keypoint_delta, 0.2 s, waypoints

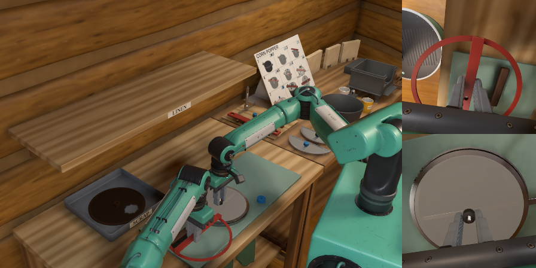R 78 969 1142, 0 100 0, -65 0 -76, 21. L -10 909 907, 0 100 0, -76 0 65, 15. Base. Camera 1010, 1 52 85, 100 -1 0

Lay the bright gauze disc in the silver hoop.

R500505500493500493506500507 L500500499504499496494500505 B500500500
